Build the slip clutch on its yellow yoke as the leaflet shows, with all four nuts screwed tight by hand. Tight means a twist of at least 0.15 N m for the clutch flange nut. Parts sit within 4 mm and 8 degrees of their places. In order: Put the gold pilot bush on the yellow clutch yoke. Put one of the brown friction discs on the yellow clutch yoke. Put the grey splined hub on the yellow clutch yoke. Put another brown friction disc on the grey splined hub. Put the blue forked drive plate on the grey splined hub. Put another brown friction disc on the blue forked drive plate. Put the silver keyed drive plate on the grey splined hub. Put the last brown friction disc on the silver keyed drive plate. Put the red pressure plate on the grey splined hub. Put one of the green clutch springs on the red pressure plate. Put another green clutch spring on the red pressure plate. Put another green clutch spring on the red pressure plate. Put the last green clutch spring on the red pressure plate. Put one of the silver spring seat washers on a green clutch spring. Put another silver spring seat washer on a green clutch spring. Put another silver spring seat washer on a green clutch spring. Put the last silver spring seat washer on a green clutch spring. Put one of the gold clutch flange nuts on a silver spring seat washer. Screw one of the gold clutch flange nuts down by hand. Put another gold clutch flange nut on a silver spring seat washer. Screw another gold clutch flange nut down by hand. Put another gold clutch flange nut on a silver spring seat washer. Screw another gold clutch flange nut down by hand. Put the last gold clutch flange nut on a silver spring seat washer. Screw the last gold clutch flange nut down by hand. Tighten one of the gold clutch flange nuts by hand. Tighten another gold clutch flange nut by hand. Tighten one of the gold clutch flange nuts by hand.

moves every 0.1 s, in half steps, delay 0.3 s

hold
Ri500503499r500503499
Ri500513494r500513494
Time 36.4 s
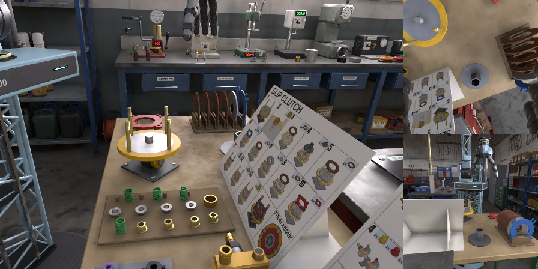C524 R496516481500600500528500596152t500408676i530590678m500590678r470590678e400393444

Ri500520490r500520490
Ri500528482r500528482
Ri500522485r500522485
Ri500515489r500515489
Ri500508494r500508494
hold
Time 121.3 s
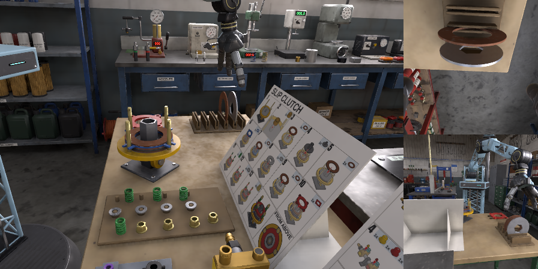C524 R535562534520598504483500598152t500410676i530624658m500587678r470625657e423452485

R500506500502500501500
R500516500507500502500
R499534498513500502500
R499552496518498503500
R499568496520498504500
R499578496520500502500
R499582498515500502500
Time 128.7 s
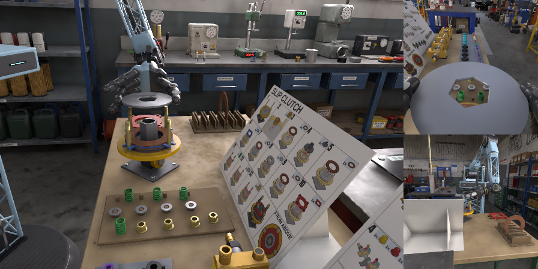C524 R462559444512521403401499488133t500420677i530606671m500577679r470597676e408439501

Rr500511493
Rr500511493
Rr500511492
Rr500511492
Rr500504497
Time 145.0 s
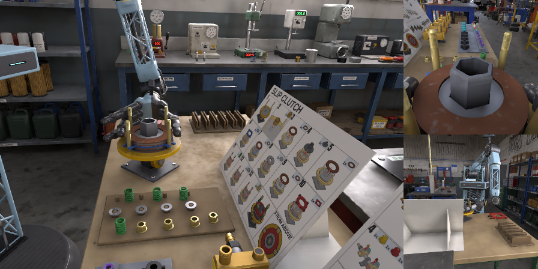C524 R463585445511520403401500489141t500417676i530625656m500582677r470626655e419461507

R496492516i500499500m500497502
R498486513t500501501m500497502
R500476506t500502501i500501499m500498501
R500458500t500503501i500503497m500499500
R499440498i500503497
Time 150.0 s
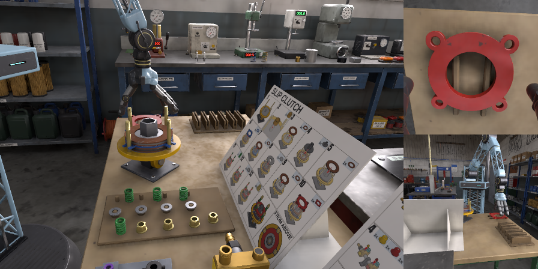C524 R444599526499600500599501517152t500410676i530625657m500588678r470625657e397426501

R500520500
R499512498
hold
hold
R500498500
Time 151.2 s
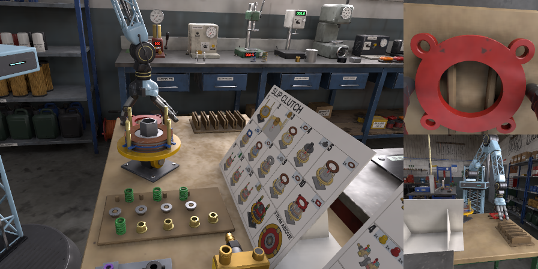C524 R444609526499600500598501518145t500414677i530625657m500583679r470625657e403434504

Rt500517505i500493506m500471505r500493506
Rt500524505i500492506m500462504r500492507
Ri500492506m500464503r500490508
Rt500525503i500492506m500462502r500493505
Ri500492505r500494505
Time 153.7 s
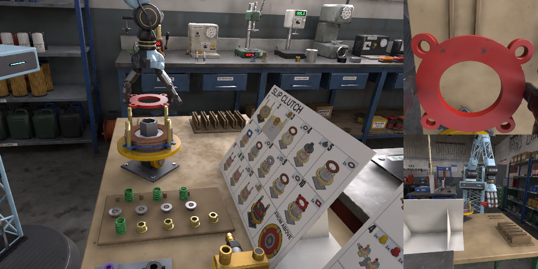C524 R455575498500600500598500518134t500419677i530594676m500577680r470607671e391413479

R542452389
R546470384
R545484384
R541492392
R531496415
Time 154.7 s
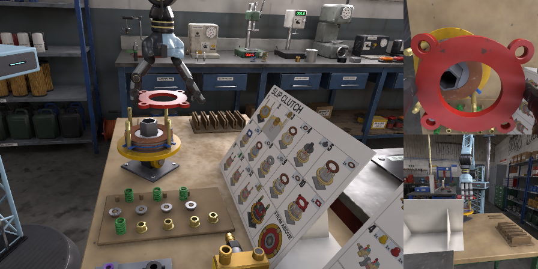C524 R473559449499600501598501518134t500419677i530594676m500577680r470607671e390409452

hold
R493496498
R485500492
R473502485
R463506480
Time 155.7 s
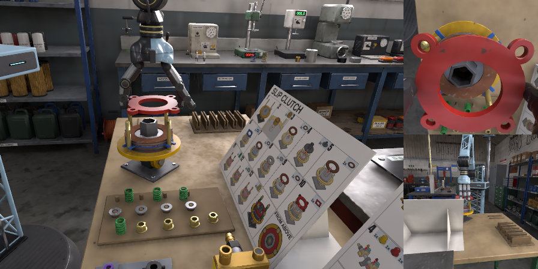C524 R466562445500600500598500518134t500419677i530594676m500577680r470607671e388407450

R498512499
R500512500
R500512500
R500516500499500498500
R500522500
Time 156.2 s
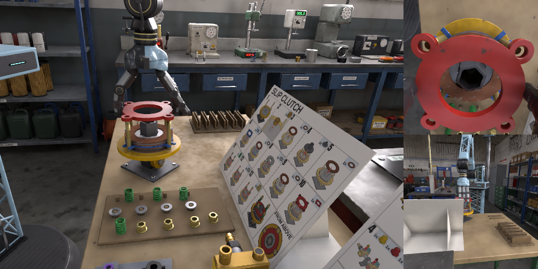C524 R463566443499600500598501518134t500419677i530594676m500577680r470607671e389408449

R498526501
R500528500
R498530501
R500528500
R500524500
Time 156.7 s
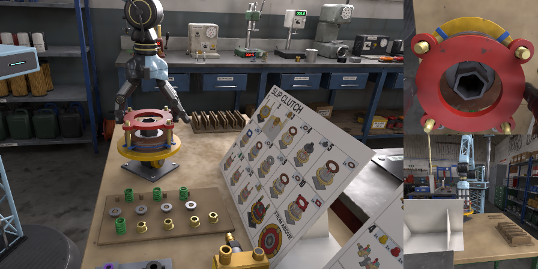C524 R463573443500600500598500518134t500419677i530594676m500577680r470607671e393411448

R498518501
R498510501t500525504m500463502
R499504498
R499500498
hold
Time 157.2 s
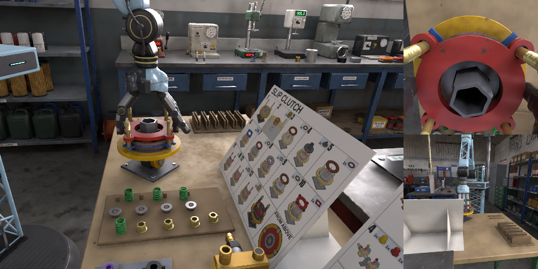C524 R463581443500600500598500518134t500419677i530594676m500577680r470607671e398415448

hold
R498498501t500512502m500481502r500501500
R498496501t500499500m500499500
R498492501m500501500
R500488500t500499500r500500501
R500484500t500500501m500500501r500498502
R500478500t500499501m500500501r500499501e486488508
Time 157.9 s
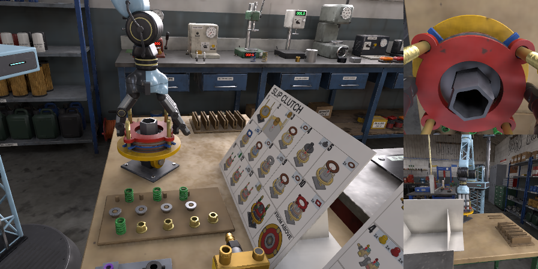C524 R463582443500600500598500518136t500419677i530594676m500578679r470607671e399416448

R500458500t500495501i500502499m500504501r500501499
R498438501t500494499i500515492m500506499r500510493
R497422497t500495499i500517491m500506499r500508495
R499420498t500497499i500517490r500515489
R502434499i500515490m500502499
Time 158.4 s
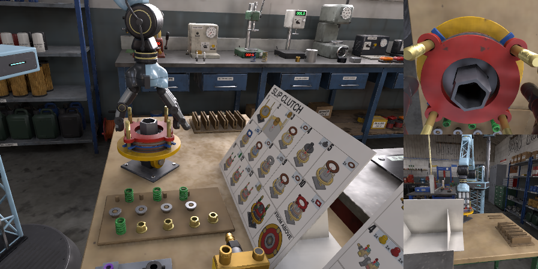C524 R463576443500600500598500518141t500416677i530595676m500581680r470607671e395413449

R500456500i500513490m500501499r500509492
R499478498i500510492r500506495
Ri500506495
R500500500m500501500
hold
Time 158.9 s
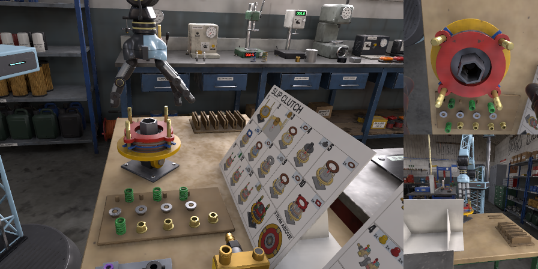C524 R463559443501600500598499518152t500410676i530619662m500587678r470621660e384404450

hold
hold
R499500484500494500500t500503499m500496500
R497500463500488500500t500506500m500493500
R496500432500480500500t500509500m500490500
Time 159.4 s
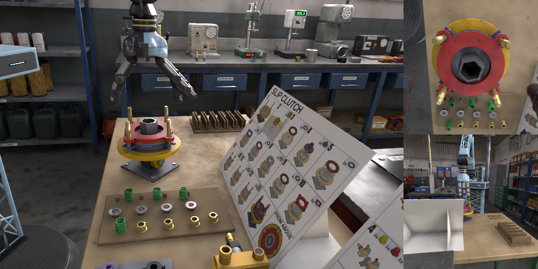C524 R463558443500600500598500518152t500411676i530625657m500588678r470625657e384404450

R495502407500474500500t500510500m500490500
R494502389500468500500t500509500m500489500
R493504381500464500500t500507500m500489500
R493512381500464500500t500506500m500489500
R493526387500464500500t500506499m500489500
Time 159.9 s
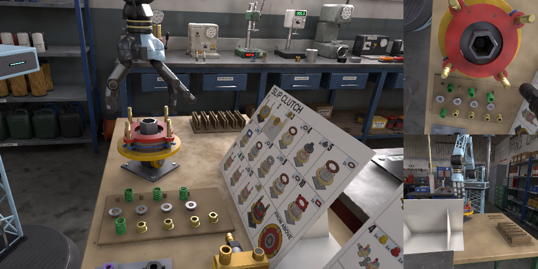C524 R462558428500600500594500534132t500421677i530625657m500576678r470625657e383405443

R493546393500464500500t500507499m500489500
R495560399500464500500t500508499m500489500
R495570399500464500500t500508500m500489500
R494574404500464500500t500509500m500488500
R495574406499466498500t500509500m500488500
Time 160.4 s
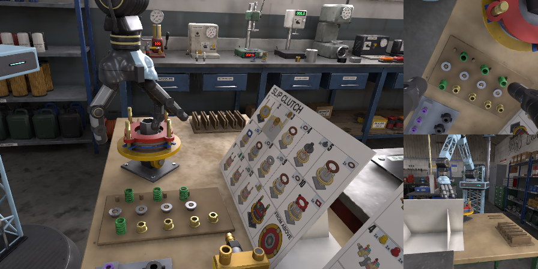C524 R460565399500600500578500563106t500430676i530625657m500559678r470625657e385409424

R496572416499470498500t500509500m500488500
R495570435499476498500t500509500m500488500
R497564457499484498500t500509500m500489500
R498548480498492499500t500509500m500495500
R500530492t500510500m500496500
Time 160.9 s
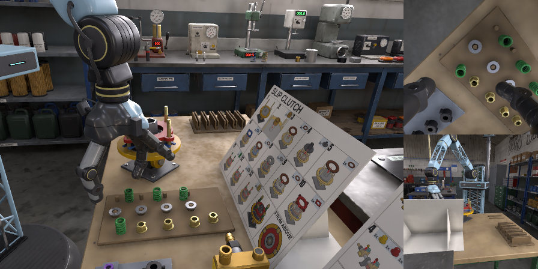C524 R459584375499600501555500583077t500442676i530625657m500542678r470625657e391423403

R500514500t500511500
Rt500512500
Rt500503500m500498500
Rt500505499i500498502m500490498r500499501
R500500500t500502500i500500499m500498500r500500499
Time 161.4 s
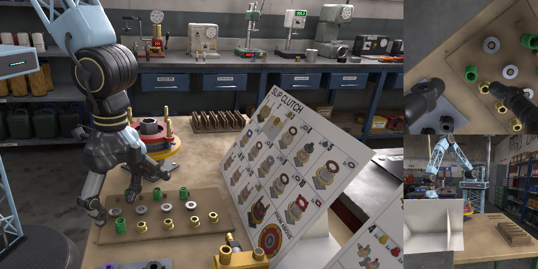C524 R458594370500600500550500586056t500455676i530625657m500534678r470625657e395431396

R500506500t500505500m500496500
R500512500t500505500m500496501r500501499
R500524500t500505500i500503497
R500532500t500505500m500495500
R501538502502500499500t500505500m500494500r500503497
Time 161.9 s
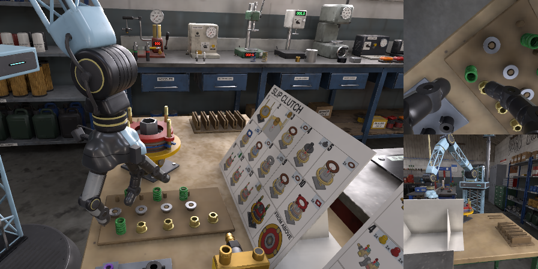C524 R458595370500600500551500586044t500461676i530621660m500529678r470621660e395431396

R501536502t500505500m500494500
R500528500t500505500m500495500
R500520500t500505500i500504496m500494500
Rt500505500m500494500
Rt500505500m500494500
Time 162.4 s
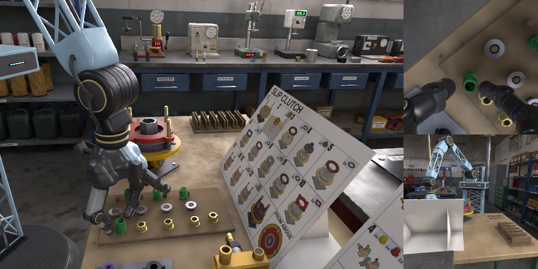C524 R458603371500600501551500586029t500468676i530621661m500520678r470622660e398437394

Rt500505500m500494500
R500500500t500501500m500497499
R500498500t500504498i500503497m500492496r500502498
R500488500t500507497i500499501m500488494r500497502
R498474501i500495504r500493505
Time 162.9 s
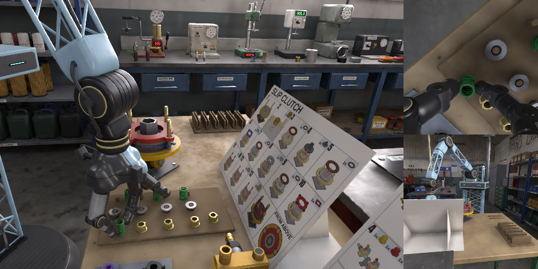C524 R458605371500600500551500586018t500474676i530620661m500515679r470621660e399438393

R497452505t500508498i500493505m500489496r500492506
R498434513i500493505r500495503e477452528
R495420533i500493505r500499501e471440542
R493416552i500492505r500501499
R490414570
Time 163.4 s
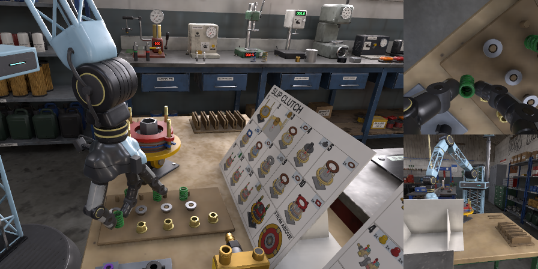C524 R458598371500600500551500586016t500474675i530613666m500513678r470609669e397435395

R489414581
R487414589i500496502m500488495r500503498
R488416591i500496502
R486418592
R486424592501500502500i500496502r500503498
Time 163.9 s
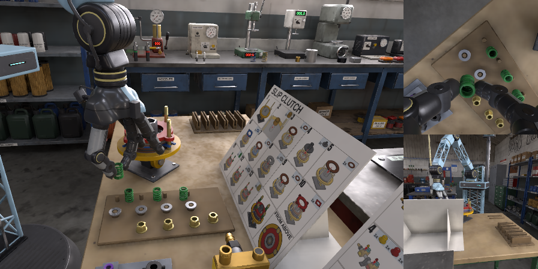C524 R456576387501600500551500586016t500474676i530604672m500514678r470604673e388418408

R486438598
R484456607i500496502
R482476614
R484486620
R484490622
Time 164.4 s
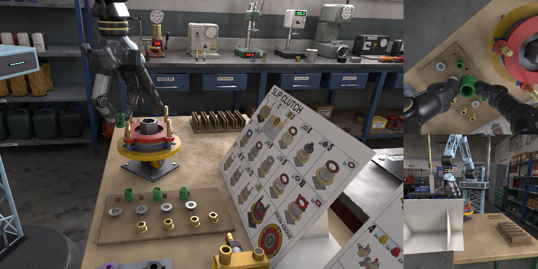C524 R453557412501600500551500586016t500474676i530599675m500513678r470605672e376403425

R482492620
R482496608
R487502589
R491506561
R496506535
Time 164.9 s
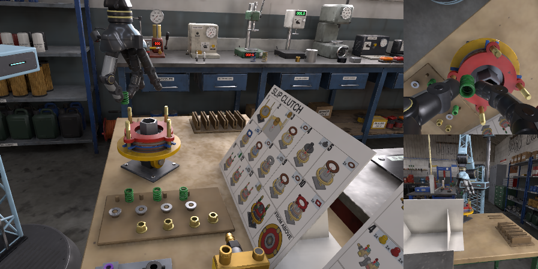C524 R448554443500600500551500586016t500474676i530597676m500513678r470605672e371398439

R498504513
hold
hold
hold
R500504500
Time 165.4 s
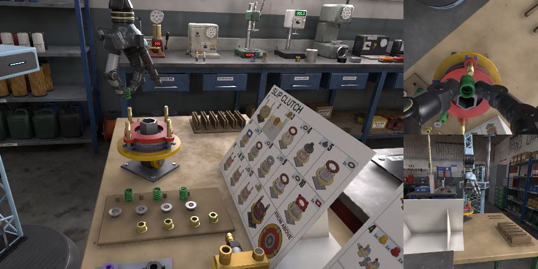C524 R447555454500600500551500586016t500474676i530597676m500513678r470605672e372398445

R501508502
R503516503
R504520505
R503524503
R501524502
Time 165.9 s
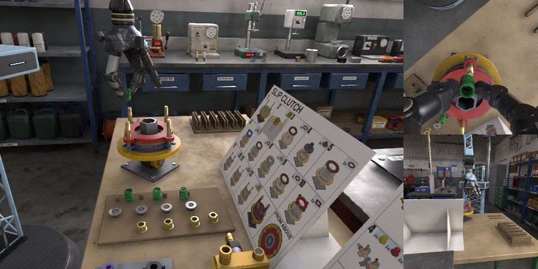C524 R447556455500600501551500586016t500474676i530597676m500513678r470605672e372398444

R501528502
R501530502
R500534500
R498536499
R500538500
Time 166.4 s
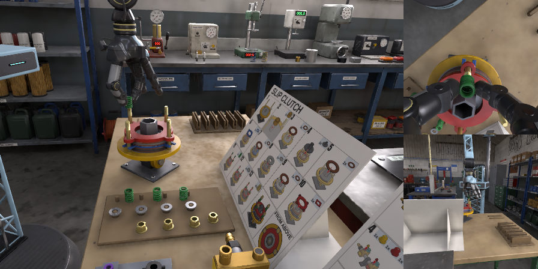C524 R447563455500600501551500586016t500474676i530597676m500513678r470605672e378401444

R500534500
R500526500
R498516501
R498508501
hold
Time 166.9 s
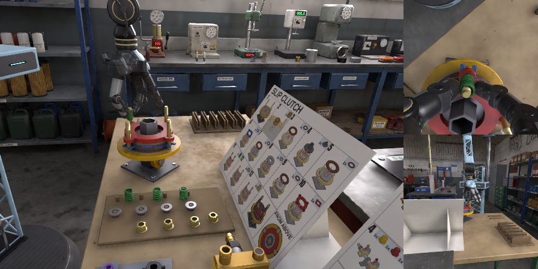C524 R448572455500600500551500586016t500474676i530597676m500513678r470605672e385405444

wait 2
R500498500t500504499m500494498r500502499
R500494500t500499500m500499500r500501500
R500484500m500501500
R500474500t500499500
R499454498500502500500t500499500m500501500
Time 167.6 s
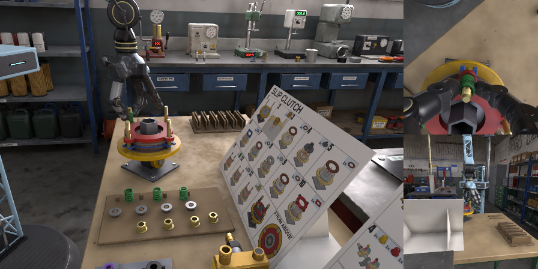C524 R447573455500600500551500586016t500474676i530597676m500513678r470605672e386406444

R500440492500510500500t500499500i500502499m500502500r500501499
R503442474500524500500t500495500i500503498m500506500r500503498
R507456454500542500500t500492500i500515491m500512500r500512492
R515476431499558502500t500489500i500516490m500515500r500512492
R516490416499568502500t500491500i500518488m500513500r500516488
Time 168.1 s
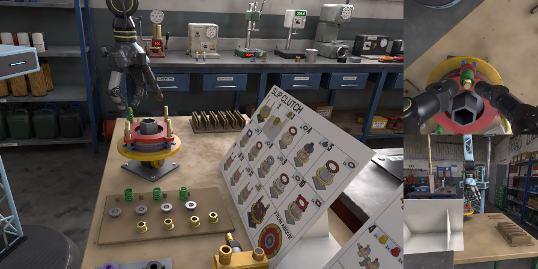C524 R447565455500600500553499585020t500472676i530597676m500515678r470604673e379402444

R517498409501574502500t500495500i500514490
R515500406500576500500i500511492r500509492
R515500406498576501500t500501500i500507494r500508493
R515500406498574501500t500502500r500505496
R517504409498574501500t500503500r500505496
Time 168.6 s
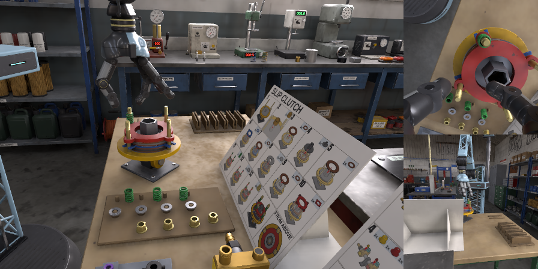C524 R451558437500600500588500547047t500462676i530617663m500532678r470617664e376400442

R515510412499574498500r500504496
R513526425499574498500
R511544438498574501500r500503497
R508566456498574501500r500505496e560542505
R507582467498574501500e567548507
